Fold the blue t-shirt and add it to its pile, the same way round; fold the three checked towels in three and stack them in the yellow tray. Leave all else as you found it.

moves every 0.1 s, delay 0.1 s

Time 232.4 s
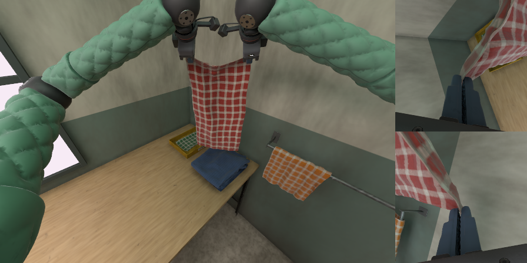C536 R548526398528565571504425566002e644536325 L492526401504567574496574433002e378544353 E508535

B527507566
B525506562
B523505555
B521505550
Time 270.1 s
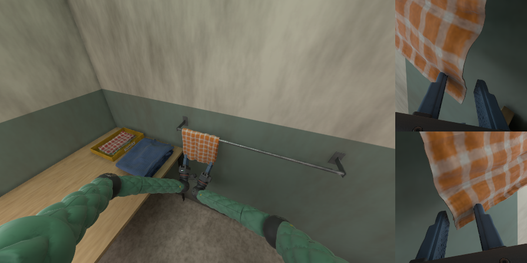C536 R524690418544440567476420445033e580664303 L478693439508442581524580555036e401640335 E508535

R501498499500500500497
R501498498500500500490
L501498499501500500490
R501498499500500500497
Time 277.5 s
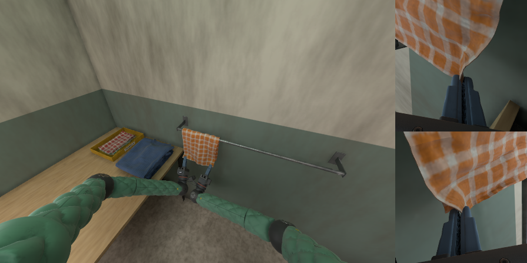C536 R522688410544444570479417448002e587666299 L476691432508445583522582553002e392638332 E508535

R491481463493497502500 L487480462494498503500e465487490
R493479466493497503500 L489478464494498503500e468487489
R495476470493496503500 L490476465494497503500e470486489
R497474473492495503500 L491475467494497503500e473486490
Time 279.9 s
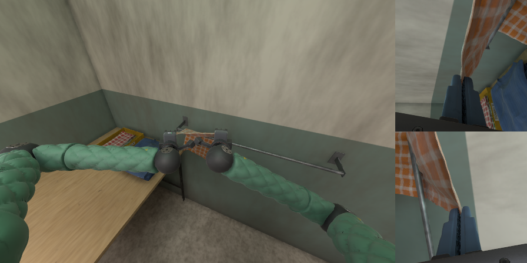C536 R526597382515526595502403526002e627641307 L470601385490523597499597477002e350591330 E508535

R508459508492499501500 L508456505492499500500e511479516
R508457508492498501500 L508455506492499501500e513476517
R508457508492498501500 L507455507491499501500
R507458508492499501500 L507455507491499500500
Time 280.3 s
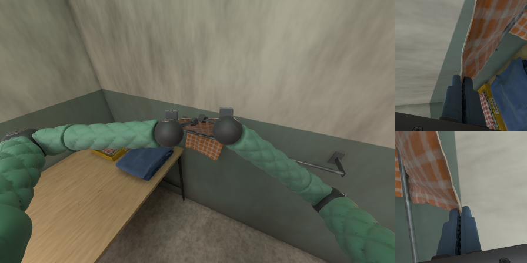C536 R529580386512537592502407538002e623631318 L472583387489535593498593464002e355580337 E508535

R506457508492499501500 L506455506491499500500
R506459507493499500500 L504456506492499501500
R505459506493499500500 L504457506493500501500e513476511
R505461506493500500500e498463520 L505459506493500500500
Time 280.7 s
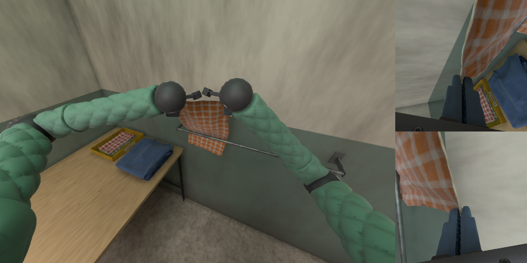C536 R531562390510548587502413548002e618619328 L474564391487547587499588452002e361570343 E508535

R504461506494500500500e516443517 L505460505493500500500
R505460506494500501500e525432513 L505459506493500500500
R506461505493501501500e523433509 L506459506493500500500e514478509
R506459506493500501500e516436507 L505457507493500501500e509459505
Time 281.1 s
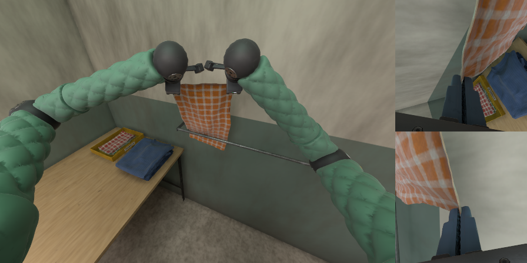C536 R532546393509557582501418557002e621596336 L476547394488557581499582443002e366559347 E508535

R505461505493500500500e512445504 L504458506494500501500e504448498
R503467503494500500500e507458502 L503465504495500500500e501449493
R502474502496500501500e504470501 L503474503495500500500e500461494
R502483502498500501500e503484500 L502483502e501476496
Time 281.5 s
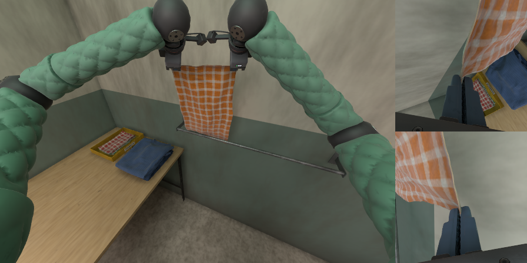C536 R534531396510565576502424565002e626570338 L477531397487564576498576435002e367539346 E508535

R502491501499500500500e502493499 L502490501498500500500e502490499
R502496500 L502495500e503500502
Le503503503
hold
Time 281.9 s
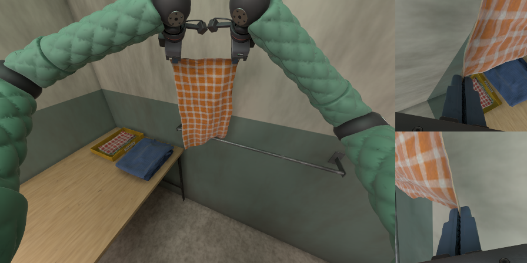C536 R534526397510567574502426567002e627564339 L478526398487567573498574433002e368531345 E508535

hold
hold
hold
R502499497 L502499497
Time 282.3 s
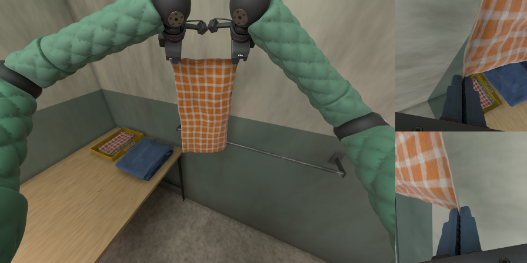C536 R534526397510566574502425567002e627565338 L478526398487567573498574433002e368531345 E508535

L502499497
hold
hold
hold
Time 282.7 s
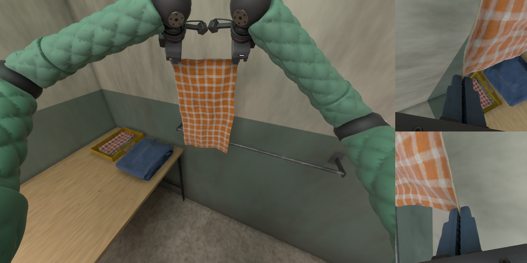C536 R534527396510566574502425567002e627565338 L478527398487567573498574433002e368532345 E508535

hold
hold
hold
hold
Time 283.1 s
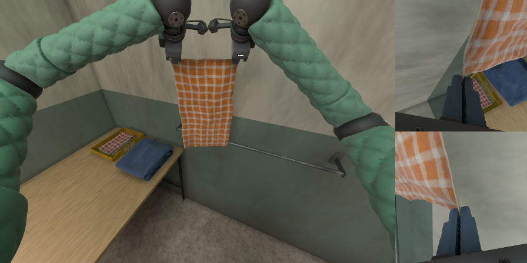C536 R534527396510566574502425567002e627565338 L478527398487567573498574433002e368532345 E508535

hold
hold
hold
B502502505
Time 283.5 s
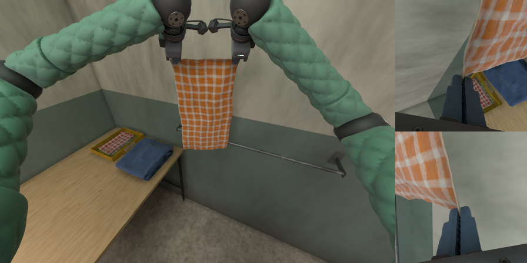C536 R534527396510566574502425567002e627565338 L478527398487567573498574433002e368531345 E508535

B506506513
B510511520
B512515527
B515518533
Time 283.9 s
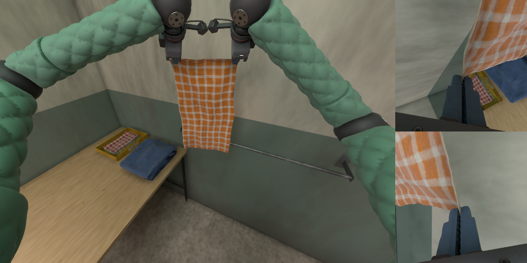C536 R534526397509566574502425566002e625565340 L478526398486566574498574433002e366532346 E508535

B518521541
B521525547
B522528551
B524529554
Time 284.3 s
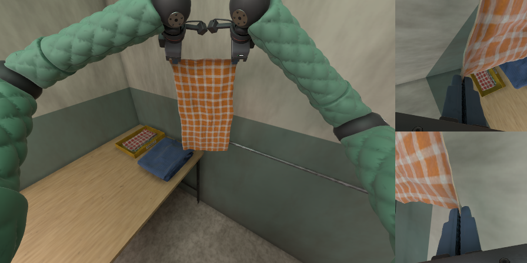C536 R534527397509567574502425567002e626565339 L477527398487567573498574433002e367532345 E508535

B525531558
B526533561
B528534563
B528534562
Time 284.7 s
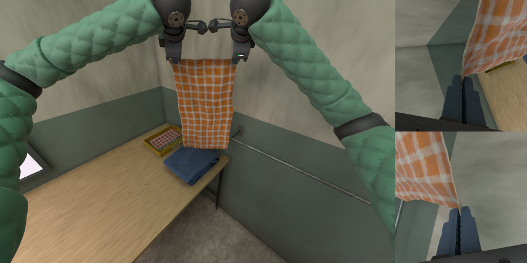C536 R534527396509566574502425567002e626565338 L477526398486566574498574433002e367531345 E508535

B527534564
B526534562
B525531558
B525530556
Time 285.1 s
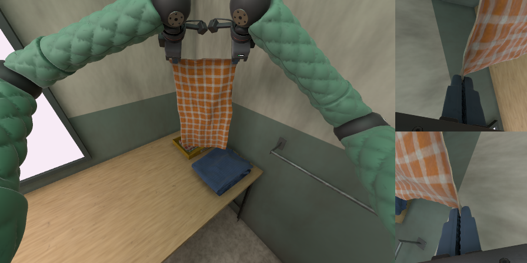C536 R534527396510567574502426567002e627565337 L478527397487567573498574432002e368531344 E508535

B523528552
B520525545
B517521540
R502498497 B515518534
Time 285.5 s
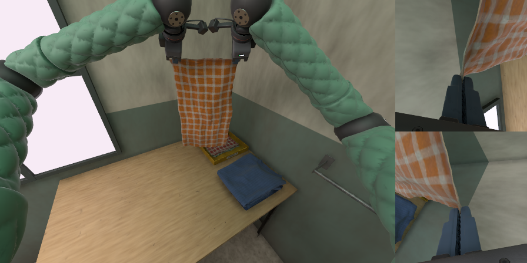C536 R535527396510567574502426567002e628565338 L478527397487567573498574433002e369531344 E508535

B512515528
B509511521
R501498498500499500500 B506506513
R502498498
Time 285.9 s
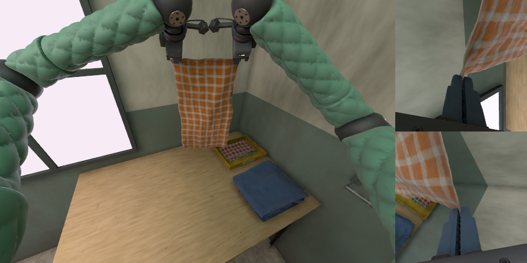C536 R535526396510566574502425567002e629565337 L478527397487567573498574433002e369531344 E508535

hold
hold
hold
hold
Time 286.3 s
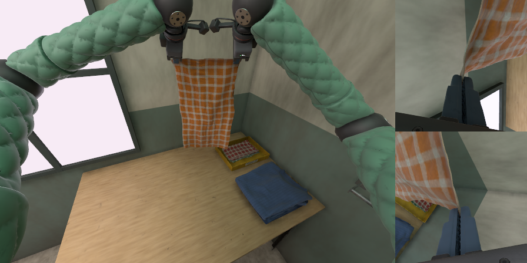C536 R535526396509567574502426567002e628565338 L478526397487566574498574433002e368531345 E508535

hold
hold
hold
hold
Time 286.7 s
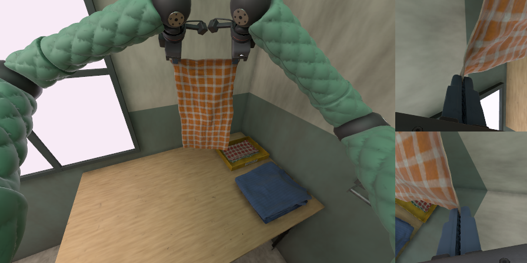C536 R534526396509567574501426567002e627565338 L478527398487567573498574433002e368532345 E508535

hold
L502498498
hold
hold
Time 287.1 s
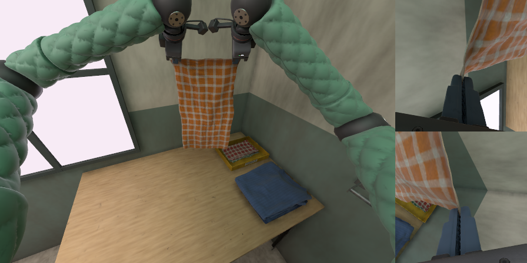C536 R534526396509567574502426567002e627565338 L478527398487567573498574433002e368531345 E508535

L500499498
hold
hold
hold
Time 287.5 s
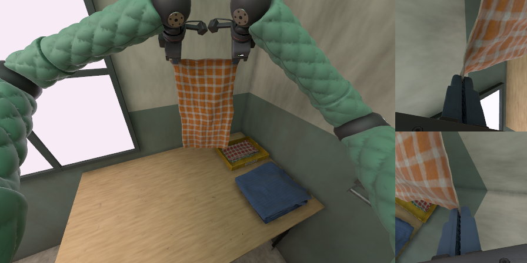C536 R534526396509567574501426567002e627565338 L477527398487567573498574433002e368532345 E508535

hold
hold
hold
hold
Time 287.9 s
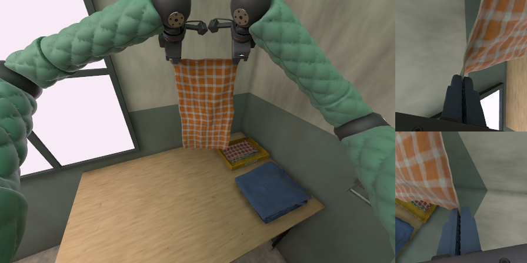C536 R534526396509567574502426567002e627565338 L477527398487567573498574433002e368532345 E508535

hold
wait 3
R503499500e504500498 L503498499e503500502
R504499502e509495495 L505499501e503496501
R507499504500499500500e512493493 L508499503500499500500e506492502
